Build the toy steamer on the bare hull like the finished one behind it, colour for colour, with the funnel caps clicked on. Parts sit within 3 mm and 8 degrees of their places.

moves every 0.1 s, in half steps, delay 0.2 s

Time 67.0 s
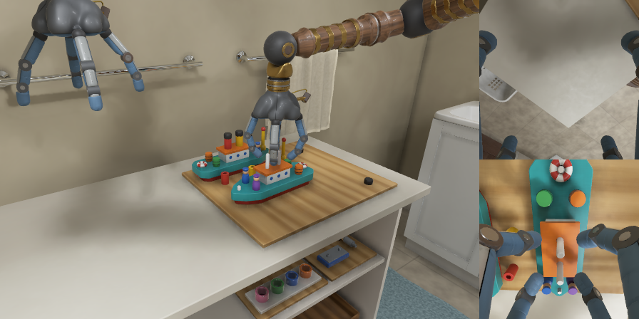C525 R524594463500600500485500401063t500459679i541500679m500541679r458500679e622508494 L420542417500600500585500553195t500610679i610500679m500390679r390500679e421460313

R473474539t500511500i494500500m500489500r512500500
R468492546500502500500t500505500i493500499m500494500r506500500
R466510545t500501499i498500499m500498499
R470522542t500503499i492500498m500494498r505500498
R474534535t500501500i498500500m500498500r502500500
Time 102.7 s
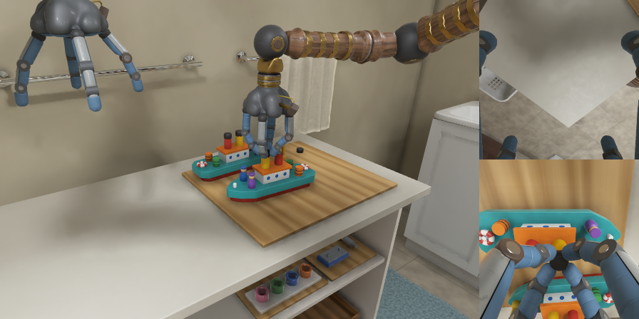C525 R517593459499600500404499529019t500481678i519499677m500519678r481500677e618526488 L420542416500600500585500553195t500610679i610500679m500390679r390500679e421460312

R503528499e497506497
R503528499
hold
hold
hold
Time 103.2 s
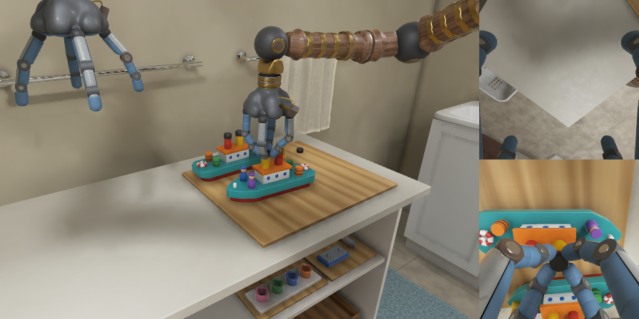C525 R517594459499600501404499529018t500481678i519499677m500519677r481500677e618525488 L420542416500600500585500553195t500610679i610500679m500390679r390500679e421460313

R505514498
R505506498
R503498497
R503492497
R503492497
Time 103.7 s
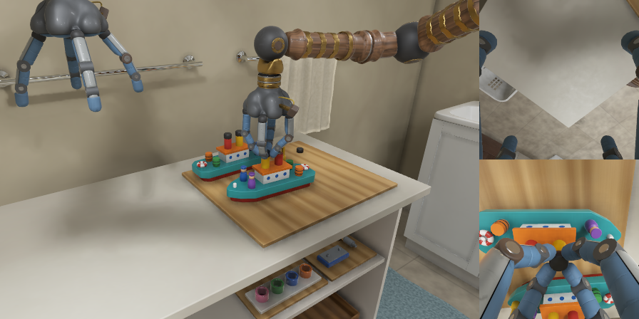C525 R517594459499600500404499529019t500481678i519499677m500519677r481500677e618525488 L420543416500600500585500553195t500610679i610500679m500390679r390500679e421460312

Ri467501477m500466477r533500477
hold
hold
hold
R502498501
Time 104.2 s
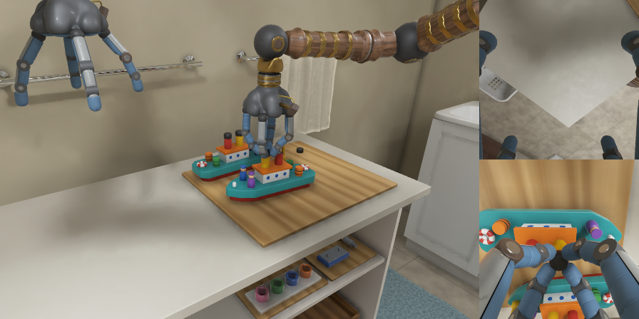C525 R517593459499600500404499529019t500481678i519499677m500519677r481499677e618525488 L420542416500600500585500553195t500610679i610500679m500390679r390500679e421460312

R502502501
hold
hold
hold
Rt500519489i474500484m500473483r526501484
Rt500507496i491500495m500490495r509500495
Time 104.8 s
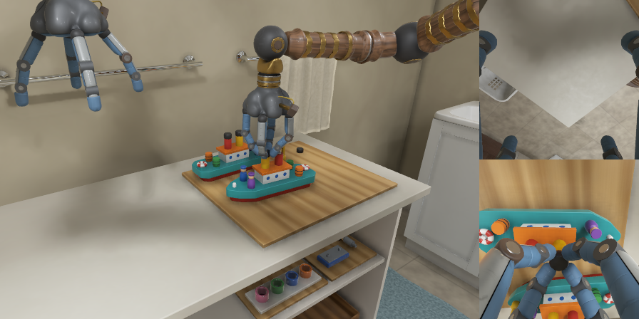C525 R517594459499600500404499529021t500479679i520499678m500520678r479499678e618526488 L420542416500600500585500553195t500610679i610500679m500390679r390500679e421460312

Rt500499500i501500500m500501500r499500500
Rt500499500i501500500m500501500
Rt500499500i501500500m500501500r499500500
Rt500498499i501500499m500502499r499500499
Rt500494500i505500500m500505500r495500500
Rt500493500i509500500m500508500r491500500
Ri507501501r493501501
Rm500504501
R503496499
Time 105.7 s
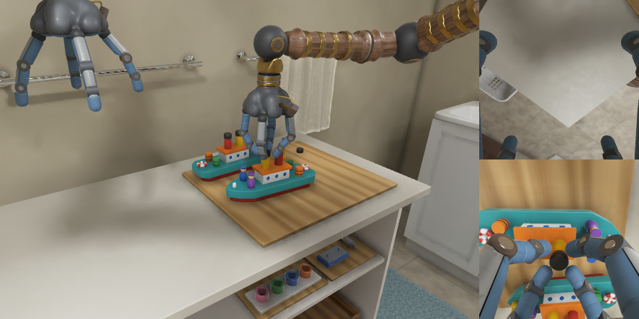C525 R517594459499600500404499529037t500471679i529500678m500528678r471500678e618525488 L420543416500600500585500553195t500610679i610500679m500390679r390500679e421460312

R503478499r500500501
R507462505
R519460528
R532468557e538474514
R544490578e551480512
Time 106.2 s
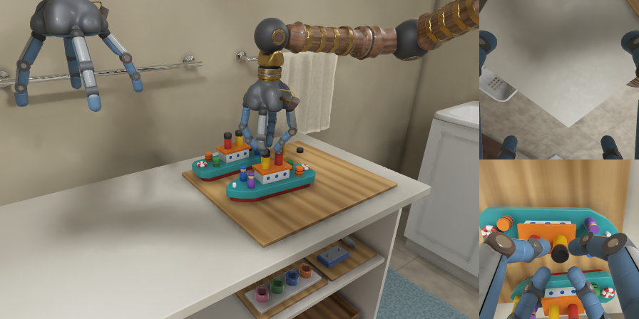C525 R519587461499600501404499529040t500471679i530500678m500530679r470500679e620523489 L420543416500600500585500553195t500610679i610500679m500390679r390500679e421460312

R548512590e557492506
R550522591e555500501
R550522591e551498500
R550522591e547498500
R550522591e543496499
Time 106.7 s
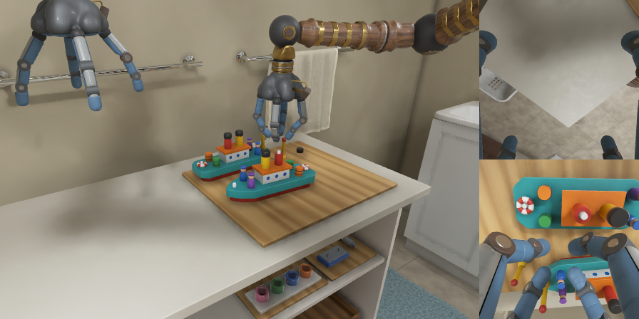C525 R531590485499600500404499529039t500471679i530500678m500530679r470500679e636520491 L420542416500600500585500553195t500610679i610500679m500390679r390500679e421460312

R552522591
R550522591
R550522591
R550522591e522494499
R549528588e513496500
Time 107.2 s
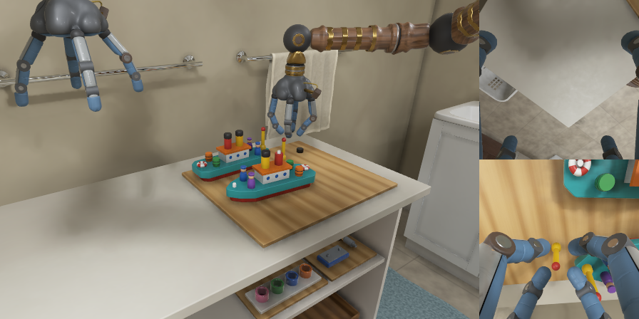C525 R544596510499600500404500529039t500471679i530500678m500530679r470500679e647520490 L420543416500600500585500553195t500610679i610500679m500390679r390500679e421460312

R546538583e507504498
R539556568e498518495
R529572549e488528491
R514568524e484528490
R504550508
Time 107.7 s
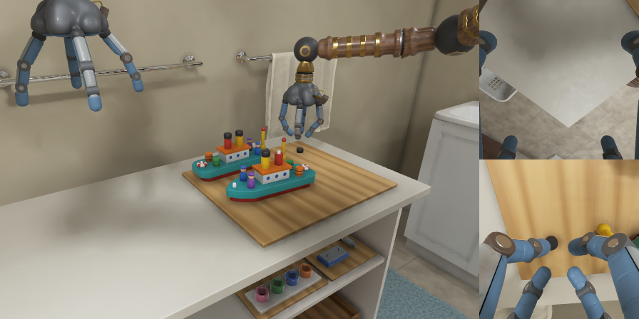C525 R554610531499600499404500529039t500471679i530500678m500530679r470500679e649522489 L420542416500600500585500553195t500610679i610500679m500390679r390500679e421460312

R501526498
hold
hold
hold
hold
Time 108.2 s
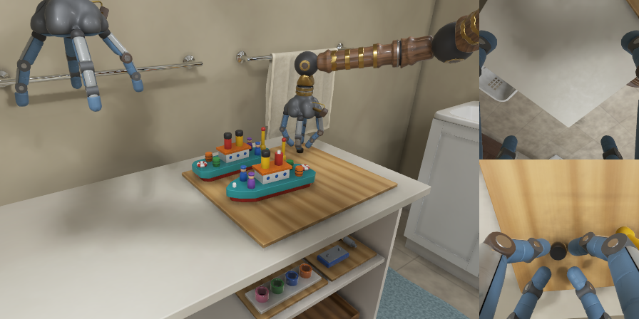C525 R555617532499600500404499529039t500471679i530500678m500530679r470500679e648525488 L420542416500600500585500553195t500610679i610500679m500390679r390500679e421460312

R503512499
R505522498
R505524498
R503516499
R501508498
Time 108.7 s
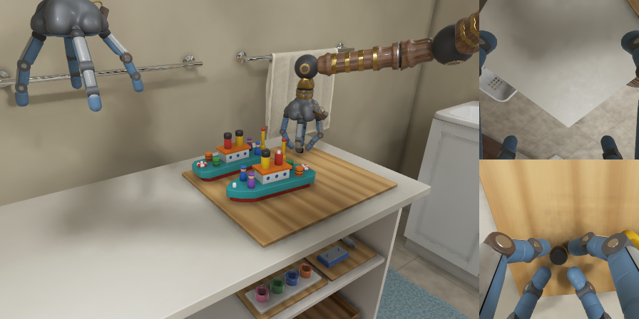C525 R555620532499600500404499529039t500471679i530500678m500530679r470500679e648527487 L420543416500600500585500553195t500610679i610500679m500390679r390500679e421460312

hold
R503500499
hold
Rt500502500i498500500m500497500r503500500
Rt500504500i496500500m500495500r505500500
Rt500504500m500495500r505500500
Rt500505500i496500500m500495500r505500500
Rt500504500i496500500m500495500r505500500
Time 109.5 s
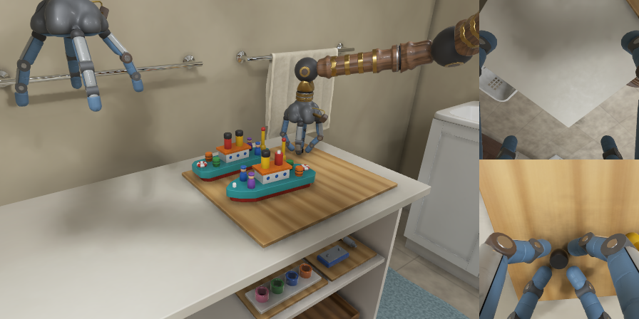C525 R555622532499600500404499529034t500473679i527500678m500527679r474500679e647528487 L420542416500600500585500553195t500610679i610500679m500390679r390500679e421460312

Rt500504500i496500500m500495500r505500500
Rt500505500i496500500m500494500r505500500
Rt500505500i496500500m500494500r505500500
Rt500504498i494500498m500493497r507500497
Rt500513492i481500489m500479487r520500488
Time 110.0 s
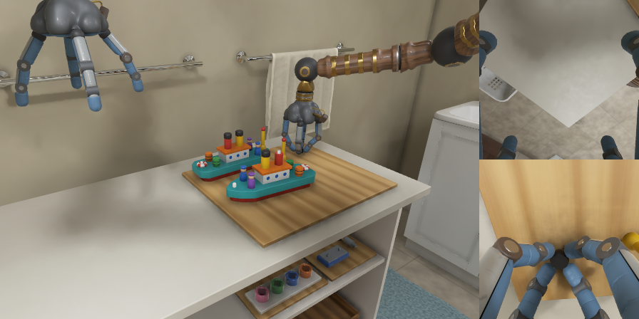C525 R555621532499600500404499529023t500479679i523500679m500521680r479500680e647528487 L420542416500600500585500553195t500610679i610500679m500390679r390500679e421460312

Rt500522485i469500478m500467476r532500477
Rt500525483i465500475m500464473r535500474
R503496499t500524484i467500477m501465475r534500475
R503478499
R501456498
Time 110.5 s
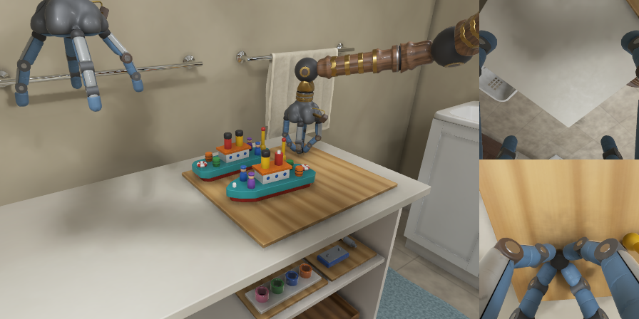C525 R555622532499600500404499529019t500480678i520500678m499519678r482500678e647528486 L420543416500600500585500553195t500610679i610500679m500390679r390500679e421460312

R496432488e503468514
R491418473e505462515
R480422450e502472511
R472440426e493484508
R466458413
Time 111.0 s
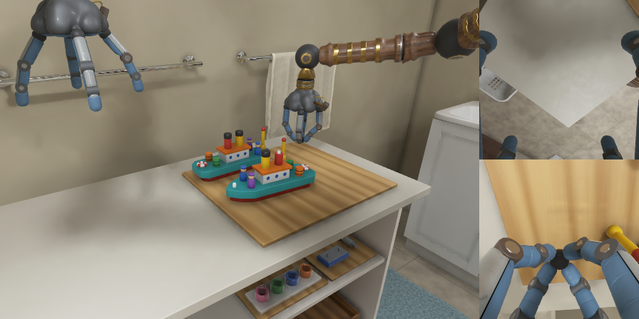C525 R553606528499600501404499529019t500481678i521500678m499519678r482500678e651521489 L420542416500600500585500553195t500610679i610500679m500390679r390500679e421460312

R462468407
R461476404
R461476404e469502503
R461476403m503466475r533500476e466500505
R463474403e460502504
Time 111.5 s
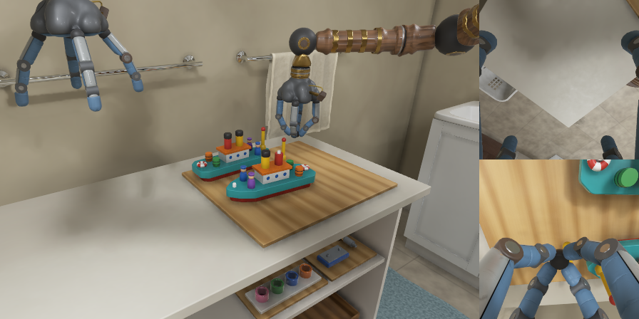C525 R543596504499600501404499529019t500481678i521500678m499519678r482500678e647521490 L420542416500600500585500553195t500610679i610500679m500390679r390500679e421460312

R462476405
R462476407
R464476408
R467476411e447504500
R473482428e455498500
